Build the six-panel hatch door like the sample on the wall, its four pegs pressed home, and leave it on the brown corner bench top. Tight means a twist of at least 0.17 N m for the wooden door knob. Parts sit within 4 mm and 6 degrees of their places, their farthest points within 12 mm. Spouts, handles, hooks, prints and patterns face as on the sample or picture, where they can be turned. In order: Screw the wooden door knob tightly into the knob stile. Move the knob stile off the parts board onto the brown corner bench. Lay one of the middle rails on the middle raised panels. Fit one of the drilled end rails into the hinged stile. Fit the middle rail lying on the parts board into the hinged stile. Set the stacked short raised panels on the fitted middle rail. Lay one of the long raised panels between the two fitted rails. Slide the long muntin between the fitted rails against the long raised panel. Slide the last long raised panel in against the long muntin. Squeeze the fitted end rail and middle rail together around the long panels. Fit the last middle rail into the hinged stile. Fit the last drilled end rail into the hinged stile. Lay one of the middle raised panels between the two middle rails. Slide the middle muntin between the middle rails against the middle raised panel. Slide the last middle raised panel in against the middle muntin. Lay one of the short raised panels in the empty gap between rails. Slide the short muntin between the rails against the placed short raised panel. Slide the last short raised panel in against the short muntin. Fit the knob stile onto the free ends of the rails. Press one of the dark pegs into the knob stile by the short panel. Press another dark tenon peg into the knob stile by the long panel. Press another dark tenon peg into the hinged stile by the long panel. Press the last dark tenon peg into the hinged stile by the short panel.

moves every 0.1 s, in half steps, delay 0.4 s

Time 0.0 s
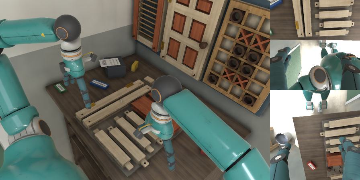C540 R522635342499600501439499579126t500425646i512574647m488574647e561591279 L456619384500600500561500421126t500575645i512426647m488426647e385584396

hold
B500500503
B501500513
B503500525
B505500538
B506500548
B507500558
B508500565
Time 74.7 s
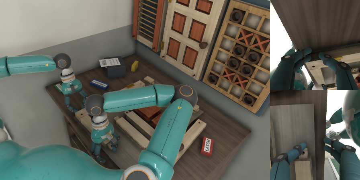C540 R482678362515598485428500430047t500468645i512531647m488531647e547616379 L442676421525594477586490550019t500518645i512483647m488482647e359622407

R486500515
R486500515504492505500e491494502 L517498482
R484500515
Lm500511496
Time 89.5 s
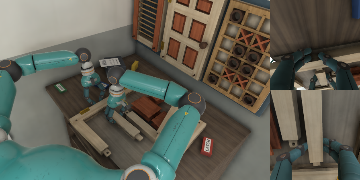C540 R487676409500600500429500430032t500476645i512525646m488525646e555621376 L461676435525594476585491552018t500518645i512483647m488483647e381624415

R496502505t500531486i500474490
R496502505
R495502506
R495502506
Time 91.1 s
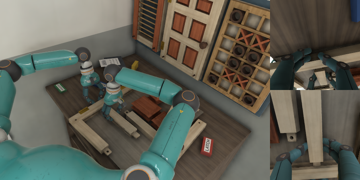C540 R484676412500600499428499430032t500476645i512525646m488525646e550622379 L460676436524594477585491552018t500517645i512483647m488482647e380624415

hold
Rt500518494i500485496m500485496
R498502501502500499500t500502500i500498500m500498500
Rt500499500i500501500m500501500
Rt500498500i500503500m500503500 Lt500501500m500501500
Rt500497500i500504500m500504500
Rt500497500i500504500m500504500
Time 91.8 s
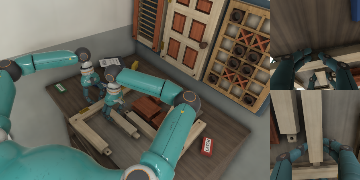C540 R484676412499600500428499430032t500475645i512525646m488525646e551622378 L460676436524594477585491552018t500518645i512483647m488483646e380624415

Rm500502500 L500500500
Rt500497500m500501500 Lm500500501
Rm500501500
Rt500498500i500501500 Lm500499500
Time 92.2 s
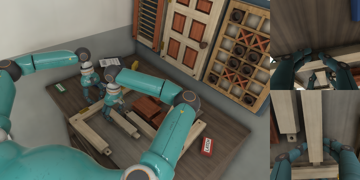C540 R484677412500600500428500430038t500472645i512528646m488528646e551622378 L460676436524594476585491552018t500518645i512483647m488483646e380624415

R502490499 Lt500499500
R504472495
R516464478
R534470449
R550482427500498500500
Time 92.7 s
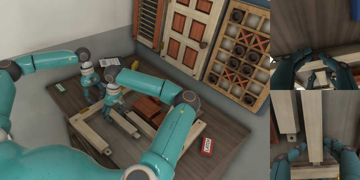C540 R484677412500600500428500430045t500469645i512530647m488530646e551622378 L460676436524594476585491552019t500519645i512483647m488483647e381624415

R558492417
R559498416500498500500e563490438
R556502415e563488430
R554510419497498500500
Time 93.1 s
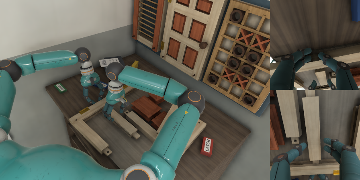C540 R488670406500600500428500430045t500468645i512531646m488531646e556619375 L460676436524594476585491552018t500518645i512483647m488483646e380624415

R552524423497498500500
R541536442
R522542469
R506534491499498498500
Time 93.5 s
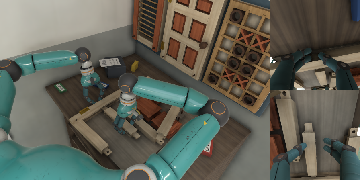C540 R501669388500600502429501429046t500468645i512531646m488531646e571617361 L460676436524594476585491552018t500518645i512483647m488483646e380624415

R500518500
hold
R500500500
hold
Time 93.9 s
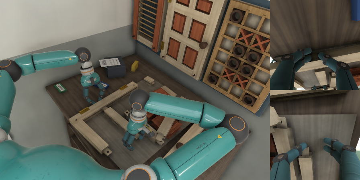C540 R509676375500600501430501429046t500468645i512531646m488531646e580619349 L460676436524594476585491552018t500518645i512483647m488483646e380624415

R498498501
R495498504
R495498506
R495498506501500502500 L502500499
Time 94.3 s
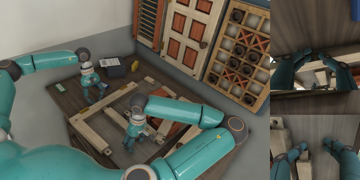C540 R509679375501600501431501428046t500468645i512531646m488531646e580620349 L460676436524594476585491552018t500518645i512483647m488483646e380624415

R495500506 L505500496499502498500
R492500506501498502500 L506500495
R492498506501496502500t500499500 L507498492
R493498508502496503500 L508498491499502498500t500501500m500501500
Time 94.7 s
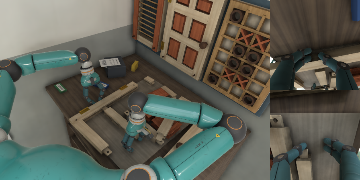C540 R509678376500600501431501428046t500468645i512531646m488531646e579620350 L460676436524594476585491552018t500518645i512483647m488483646e380624415

R492498509 L510498493
R493498510
R491500512 L505498496499500498500t500502501
R491500512 Lm500502500
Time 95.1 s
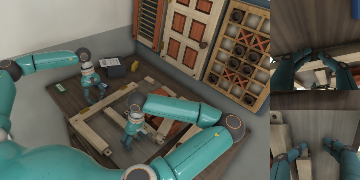C540 R507678377499600501432500427046t500468645i512531646m488531646e578621351 L461676435525594476585491552018t500517645i512483647m488482647e381624415

R492498509
R492498509
R492500509
R490500510
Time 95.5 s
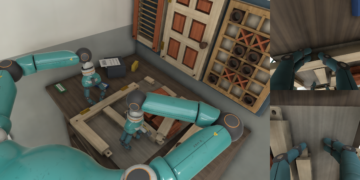C540 R506678379499600502432500427046t500467645i512531646m488531646e578621353 L462676435525594475585491551018t500517645i512483647m488482647e381624415

R488498511 Lt500502501
R488498511t500500501 Lt500503500m500502499
R488498511 Lm500503499
R488498511504496502500 L510500490
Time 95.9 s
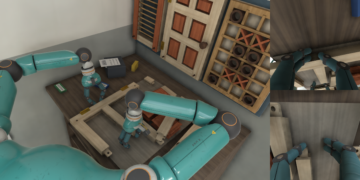C540 R505678380499600501432500427046t500467645i512531646m488531646e577621355 L462676435525594476585491551018t500517645i512483647m488482647e381624415

R488498511 Lt500504501
R487498510502494503500 L513498488
R486498511 L515498486496502495500m500504500
R487498512 L516498485t500504502
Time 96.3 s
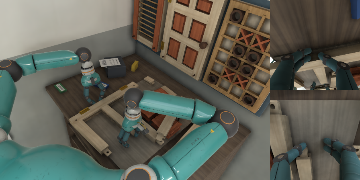C540 R504678381499600501431500428046t500467646i512531646m488531646e576621356 L461676436524594476585491551018t500517645i512483647m488482647e381624415

R487498512504494505500t500501499 L518498484
R485498514 L520498483t500505502m500505499
R484498515505492504500
L520498480496502495500t500506502m500506499
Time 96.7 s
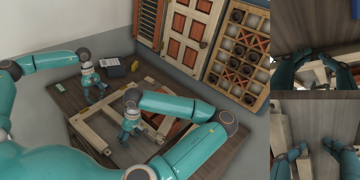C540 R504678381500600501431501428046t500467646i512531646m488531646e575621356 L461676436524594475585491551018t500517645i512483647m488482647e381624415

R482496516504490505500 L522498479
L523498478t500507502m500507499
R480494517 L525498476
R479494518506490505500 L526498475t500508502
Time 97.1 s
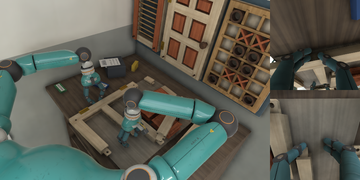C540 R504678381499600502431501428046t500468645i512531646m488531646e575622356 L461676436524594476585491551017t500516645i512483647m488481647e381624415

R500500500500500500500 L500500500500500500500m500508498
Lt500509502
Lm500506498
Lm500498500
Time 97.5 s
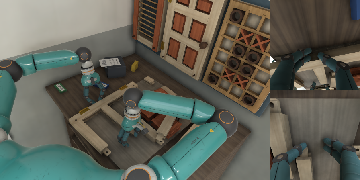C540 R504678381499600501431500428046t500468645i512531646m488531646e575622357 L461676436524594476585492551017t500516645i512483647m488481647e381624415

Lt500502501m500497501
Lt500501501m500496501
Rt500499500 Lt500500501m500496501
R500500500t500499501
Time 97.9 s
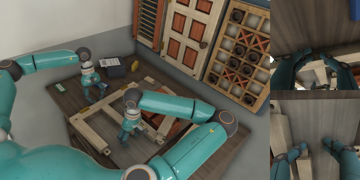C540 R504678381500600501430501429046t500468645i512531646m488531646e575622357 L460676436523594476585492551020t500522646i512483647m488488645e381624415

R503498498 Lt500499500
R503486498
R502468499 Lt500498499
R488458517
R468460544 Lt500498499
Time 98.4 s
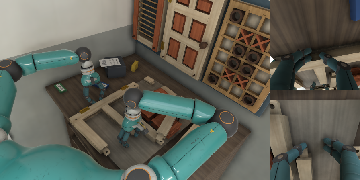C540 R504678381500600501430501428046t500468645i512531646m488531646e575622356 L460676436524594476585491552021t500521647i512483647m488483646e381624415

R455472566 Lt500498499
R448486577t500500499
R444494579e437500560 Lt500499500
R446500581500500500500e432500556
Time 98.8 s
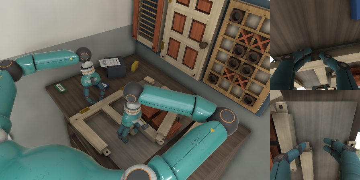C540 R503671384499600501431500428046t500467646i512531646m488531646e575619357 L461676436524594476585492551020t500520646i512483647m488483646e381624415

R448500577500500500500e434502549
R451500572e438502541
R460500557e446498531
R473500540e461500522
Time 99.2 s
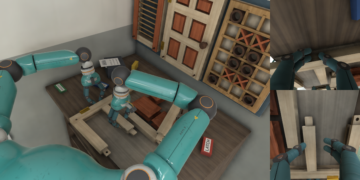C540 R491668400499600500431500428046t500467645i512531646m488531646e562619370 L461676436524594476585492551018t500518645i512483647m488483646e381624415

R485500524
hold
R500500500500500500500
hold
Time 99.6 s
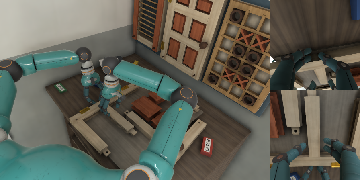C540 R481668415500600500431500428046t500467645i512531646m488531646e548619379 L461676436524594476585492551018t500518646i512483647m488483646e381624415

hold
R499504498
R502516496500502500500
R505530494
R505534496
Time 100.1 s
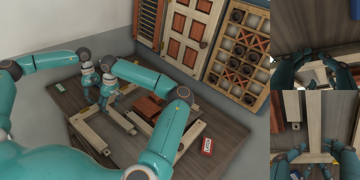C540 R480668416500600500431500428046t500467645i512531646m488531646e545619381 L461676436524594476585492551018t500518646i512483647m488483646e381624415

R502530499
R502518499
R500506500
hold
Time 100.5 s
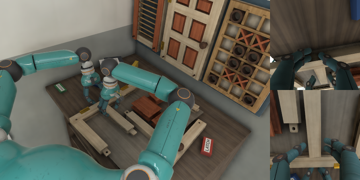C540 R480673416500600500430500428046t500467645i512531646m488531646e546621381 L461676436524594476585492551018t500518646i512483647m488483646e381624415

hold
Rt500504500i500496500m500496500
Ri500495500
Rt500504500m500495500
Rt500504500i500495500m500496500
Rt500504500i500495500m500496500
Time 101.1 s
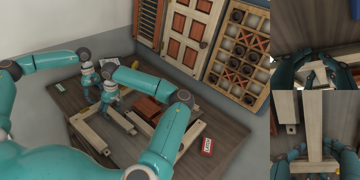C540 R481676416500600500430500428046t500467645i512531646m488531646e547623381 L461676436524594476585492551018t500518646i512483647m488483646e381624415

Rt500499500i500495500m500496500
Rt500501500i500499500m500499500
Rt500513496i500491497m500491497
R500500500t500527490i500482494m500482494
Rt500534484i500475490m500475490
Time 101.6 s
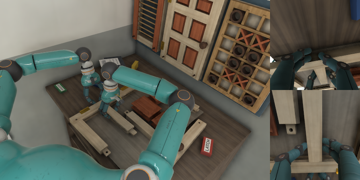C540 R481676416500600500430500428037t500472645i512526647m488526646e547623381 L461676436524594476585492551018t500518646i512483647m488483646e381624415

Rt500533485m500476491
R500500500i500474490m500475491 L497500502
R498502501 L492496506
R488502511 L492480506
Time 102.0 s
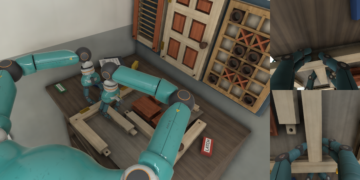C540 R481676416500600500430500428034t500473645i512524646m488524646e547623381 L461676436524594476585492551018t500518646i512483647m488483646e381624415

R478500521 L488466501500498500500
R473500528 L469468498497490502500
R470500530 L449478496494480505500
R472500526 L434490495495474506500
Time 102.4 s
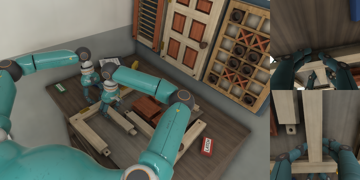C540 R481676416500600500430500428032t500474644i512524646m488524646e547623381 L460676437524594476585492551018t500518646i512483647m488483646e381624415

R478500521 L431498494495474506500
R487500512500498500500 L445500496494480505500
L463500498495488504500
L483500498497494502500
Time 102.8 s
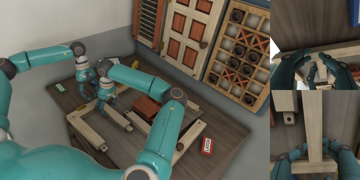C540 R475676421500600500430500428032t500474644i512524646m488524646e540624384 L453669436524594476581494558018t500518646i512483647m488483647e375621413

hold
hold
L501500502
hold
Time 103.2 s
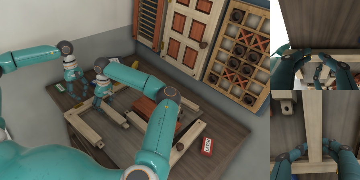C540 R472676424500600500431499428032t500474644i512524646m488524646e536624385 L441669435525594476571499570018t500518646i512483647m488483647e365620409

hold
hold
Rt500517495i500486496m500487496
R501498502t500501500i500499500m500499500
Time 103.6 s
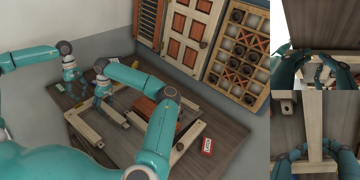C540 R472676424500600500431499428032t500474644i512524646m488524646e536624385 L441669435524594475571500571018t500518646i512483647m488483647e365620409

Rt500499500i500501500m500501500
R500494500t500497500i500503500m500503500
R502474499t500497500i500503500m500503500
R506454501502502499500t500492500i500509500m500509500e502470493
R527442510502508499500t500484500i500517500m500516500e512464489
R549442518500518500500t500483500i500518500m500518500e522468483
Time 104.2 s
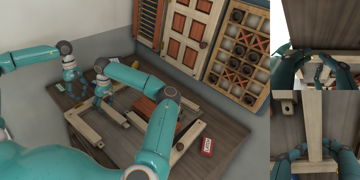C540 R472676424500600500431499428036t500472645i512526647m488526646e536624385 L441669435524594475571500571018t500518646i512483647m488483647e365620409

R556460521500538500500 Le499496498
R556486518500558500500t500494500
R565494524500566500500
R580502527500566500500
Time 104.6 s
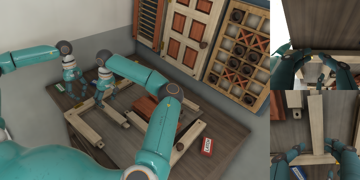C540 R476665425500600501428500431057t500462645i512536647m488536647e537619384 L441669435524594475571500571018t500518646i512483647m488483647e365621409

R587498530500566500500
R587500530500566500500
R587500530500566500500
R588500531502566499500
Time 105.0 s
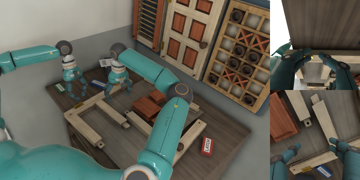C540 R490662430500600500405500468076t500453645i512546647m488546646e544616381 L441669435524594475571500571018t500518646i512483647m488483647e365620409

R588500531502566499500e519496488
R586500531500566500500e513496490
R573500528502566499500e508498494
R561504522500564497500e502498499
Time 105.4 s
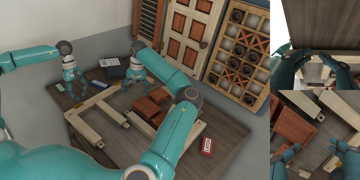C540 R510662437499600500402499518076t500453645i512546647m488546646e551617377 L441669435524594475571500571018t500518646i512483647m488483647e365620409

R556506518500552500500
R552510519500538500500
R541520514502520499500
R524526509
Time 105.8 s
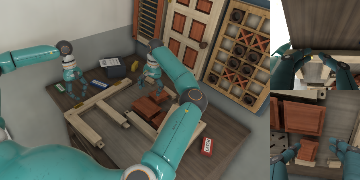C540 R528662444500600500423500564076t500453645i512546647m488546646e555616375 L441669435524594475571500571018t500518646i512483647m488483647e365620409

R512516503
hold
hold
hold
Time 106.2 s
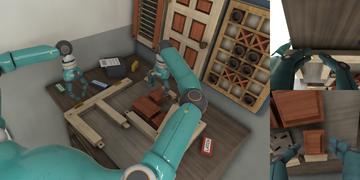C540 R538666447500600500441500581076t500453645i512546647m488546646e555618375 L441669435524594475571500571018t500518646i512483647m488483647e365620409

hold
R501516502
R502530503
R502536503
R500534500
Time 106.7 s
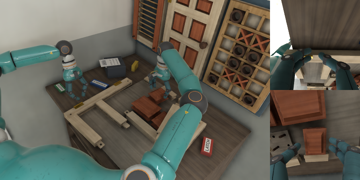C540 R539667447500600501440500580076t500453645i512546647m488546646e556619375 L441669435524594475571500571018t500518646i512483647m488483647e365620409

R500534500
R500530500
R500518500
R500504500
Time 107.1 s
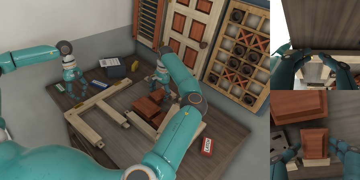C540 R539673448500600500440500580076t500453645i512546647m488546646e556621375 L441669435524594475571500571018t500518646i512483647m488483647e365620409

hold
hold
Rt500506500i500495500m500495500
hold
